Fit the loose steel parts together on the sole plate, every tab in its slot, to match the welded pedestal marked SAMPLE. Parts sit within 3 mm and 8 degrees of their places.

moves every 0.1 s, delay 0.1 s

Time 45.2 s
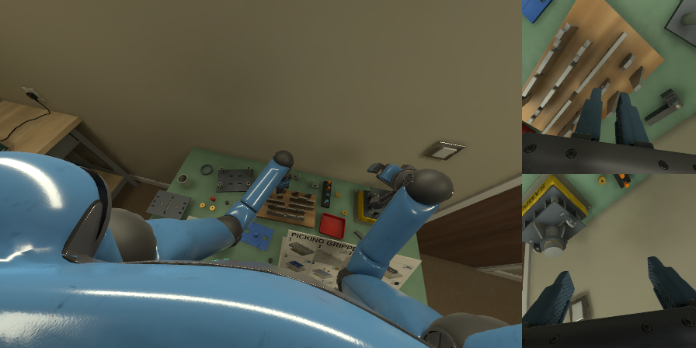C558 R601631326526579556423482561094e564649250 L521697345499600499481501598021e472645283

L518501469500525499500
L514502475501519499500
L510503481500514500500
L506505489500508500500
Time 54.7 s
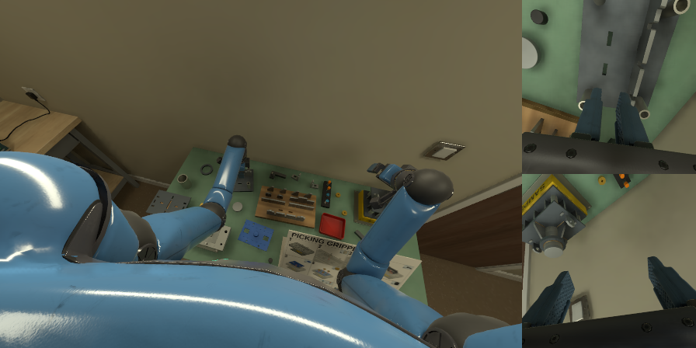C558 R601631326526579556423482561094e564649250 L478702369499600497501503600021e460644292

L542494459497503501500
L542494460498503501500
L542494460499504500500
L542495460500505500500
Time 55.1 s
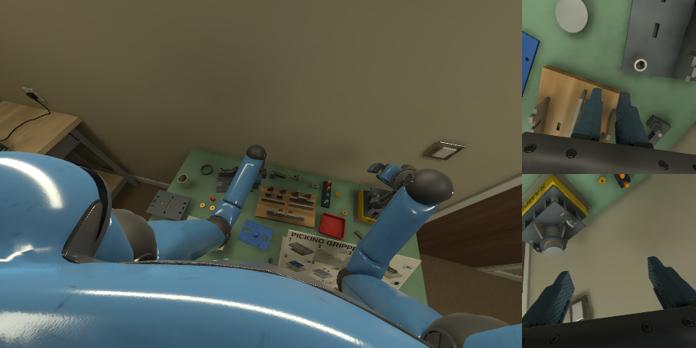C558 R601631326526579556423482561094e564649250 L495700354496600495505505600021e463647285

L543497460500505500500
L543498460501505499500
L540500462502505498500
L536501467502506497500
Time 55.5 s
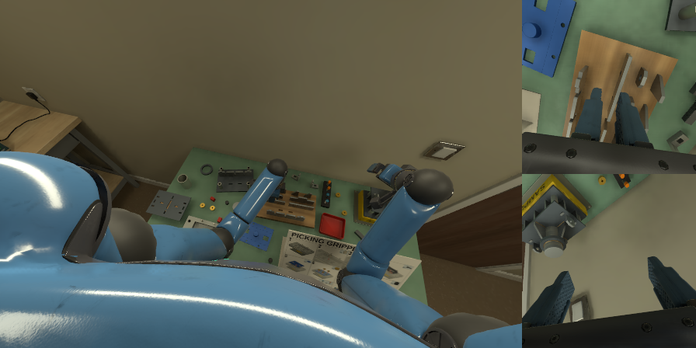C558 R601631326526579556423482561094e564649250 L513698336496600496513504599021e466648276

L529501473502505497500
L522502480501504498500
L513505488500502498500
L506508495
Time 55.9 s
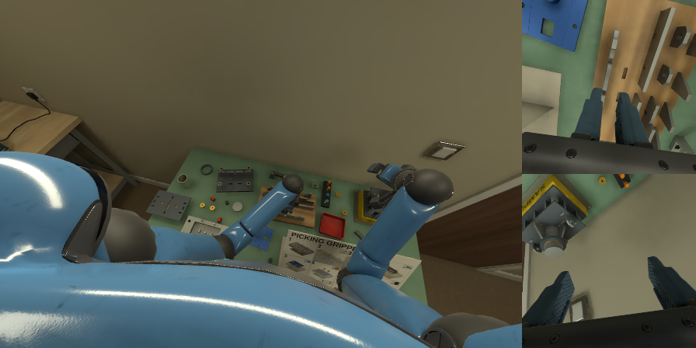C558 R601631326526579556423482561094e564649250 L526699324499600500520500598021e467649272

hold
hold
hold
L500508500501501500500
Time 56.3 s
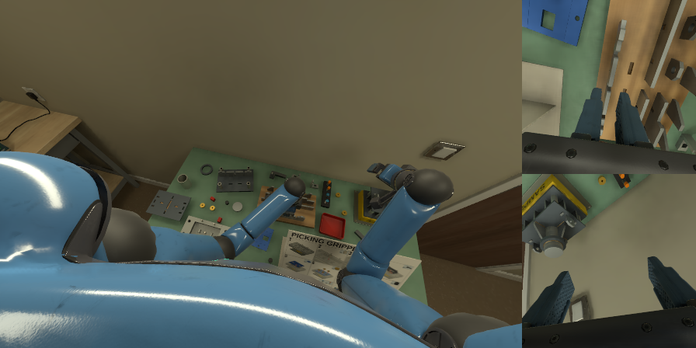C558 R601631326526579556423482561094e564649250 L528701322500600500520500598021e467649271

L499517501
L499523500
L500525500
L500521500
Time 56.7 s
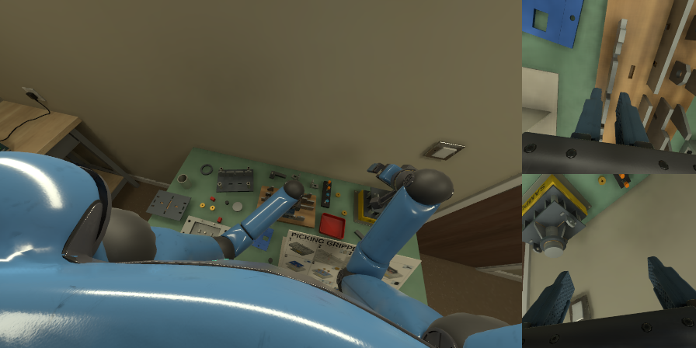C558 R601631326526579556423482561094e564649250 L527707323500600500521500598021e466649271

L500514500
L500507500
L500502500
hold
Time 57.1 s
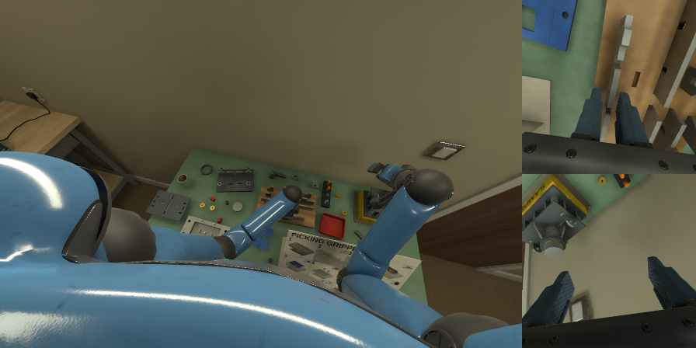C558 R601631326526579556423482561094e564649250 L528714322500600500521500598021e467649271

L500500500500500500479
hold
hold
hold
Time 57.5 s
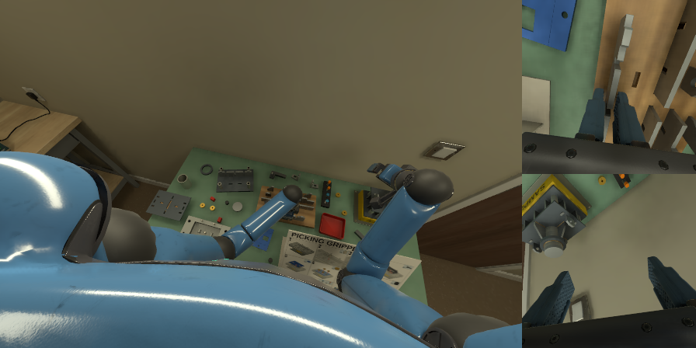C558 R601631326526579556423482561094e564649250 L528714323500600500521500598010e467649271

hold
hold
hold
hold
L500490500
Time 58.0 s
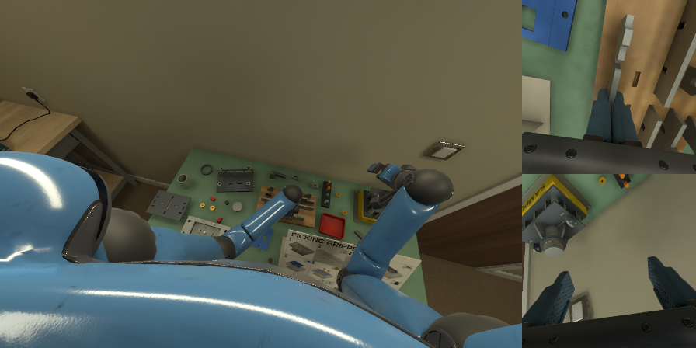C558 R601631326526579556423482561094e564649250 L528714323500600500521500598006e467649271

L500480500
L500470500
L499465500
L498472501
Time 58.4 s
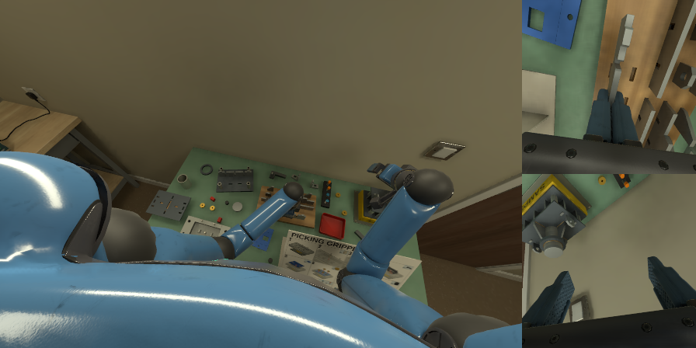C558 R601631326526579556423482561094e564649250 L527707322500600500521500598006e466649270

L494482503500499500500
L484489510499497501500
L473492519499496501500
L463493528499495501500
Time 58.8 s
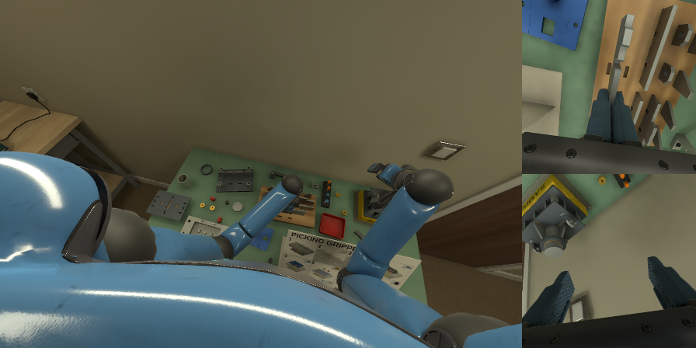C558 R600631326526579556423482561094e564649250 L522698326499600500518501598006e465649272

L457493534499494501500
L455492538500494500500
L455492539501494500500
L455493539501494500500
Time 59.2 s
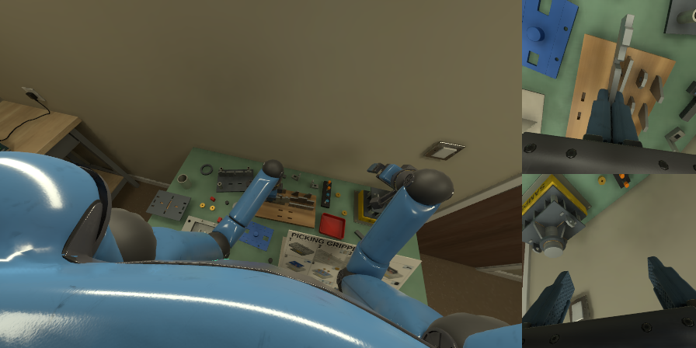C558 R601631326526579556423482561094e564649250 L504695341499600498510502600006e461649276

L455494539502495500500
L454497538502496500500
L453499537502496500500
L452503535501496500500
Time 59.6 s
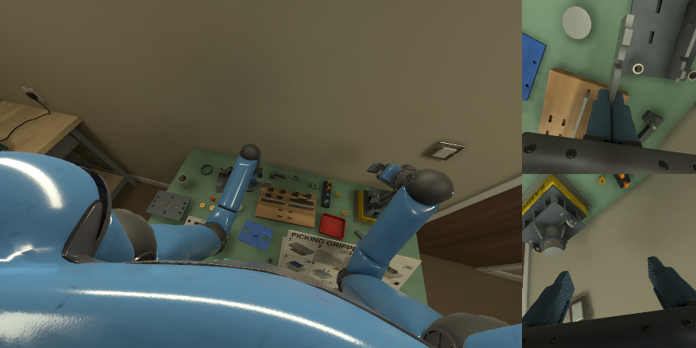C558 R601631326526579556423482561094e564649250 L484694358500600500502500600006e458647284

L453507531
L462514522500498500500
L474521513
L487528507
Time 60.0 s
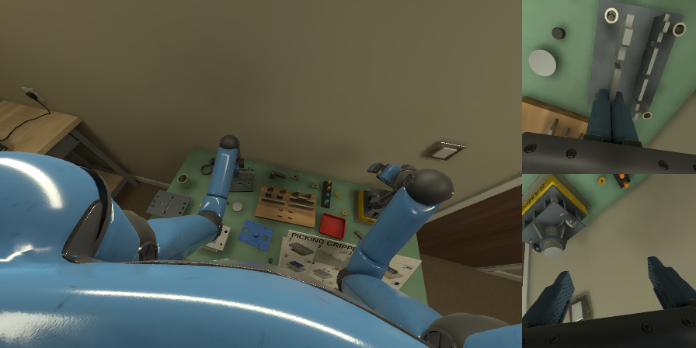C558 R601631326526579556423482561094e565649250 L467698369501600500499500600006e455645290

L497532502
L501527500
L502518499
L501507500
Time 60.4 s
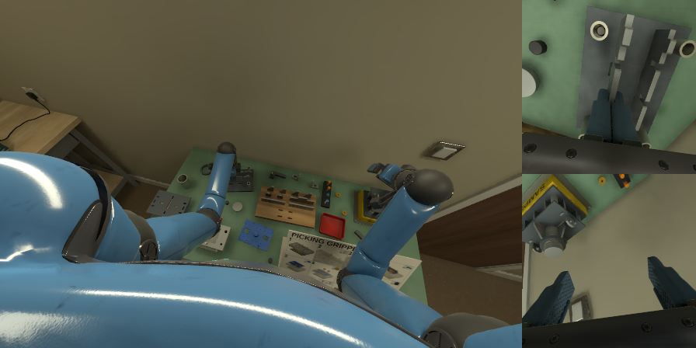C558 R601631326526579556423482561094e564649250 L463711371500600500498500600006e454645292

L500501499
hold
hold
L501501499
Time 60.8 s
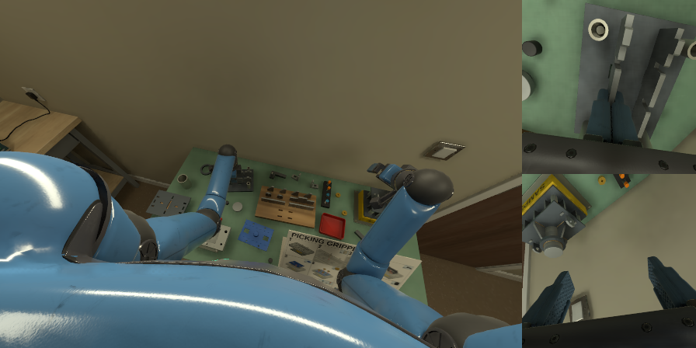C558 R601631326526579556423482561094e564649250 L464713371500600500498500600006e454645292

L501504499
L501503499
L500501500
hold
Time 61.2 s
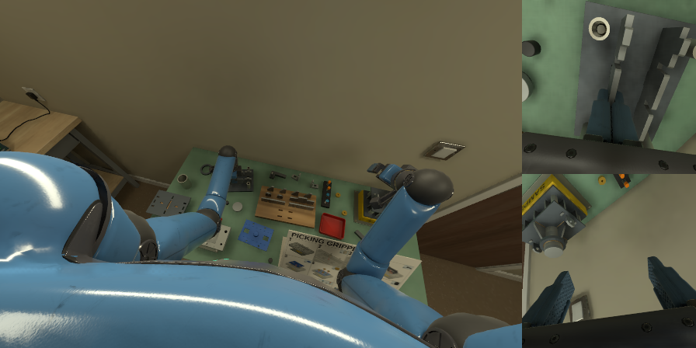C558 R601631326526579556423482561094e564649250 L464715370500600500498500600006e454645292

L500499501
L500499502
hold
L500500502501500500500
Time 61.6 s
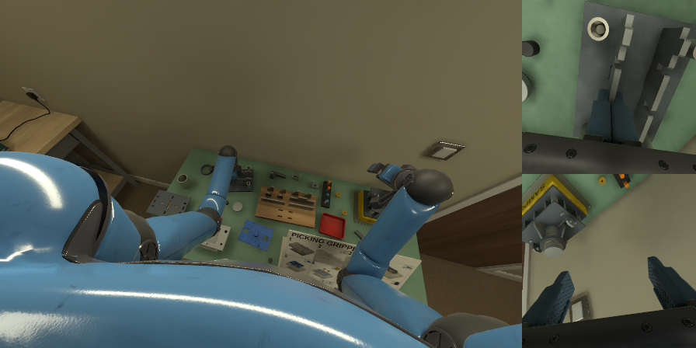C558 R601631326526579556423482561094e564649250 L464715371500600500498500600006e454645293

L500501501
L500504500501500500500
L500505500
L500503500
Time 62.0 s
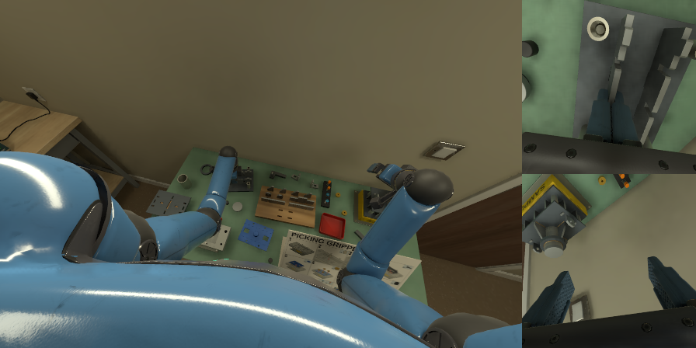C558 R601631326526579556423482561094e564649250 L464716371500600500498500600006e454645292

hold
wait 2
L500501500500500500512
hold
hold
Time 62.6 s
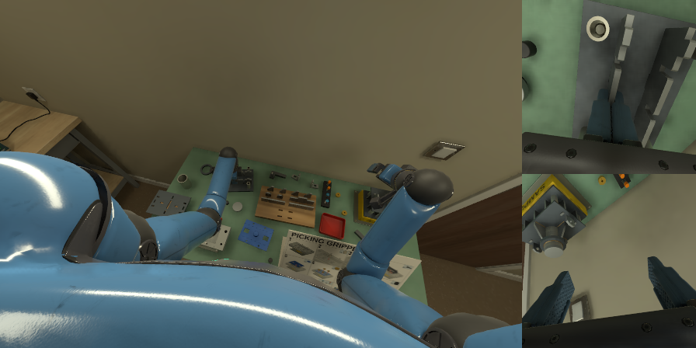C558 R601631326526579556423482561094e564649250 L464717371500600500498500600006e454645293

hold
hold
hold
hold
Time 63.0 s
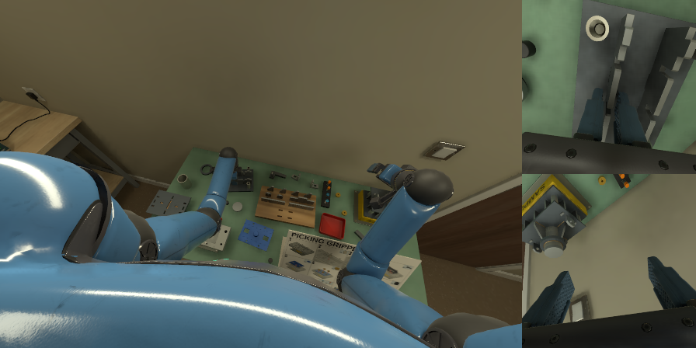C558 R601631326526579556423482561094e564649250 L464717371500600500498500600018e454645292

hold
L500490499
L500480499500500500503
L501475500
L503475499
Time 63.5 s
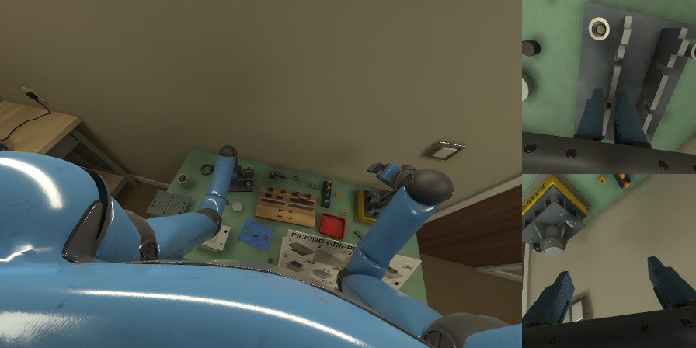C558 R601631326526579556423482561094e564649250 L464712371500600500498500600019e454645291

L515480496500502500500
L529486493499503500500
L543489490498504500500
L553490488498505501500
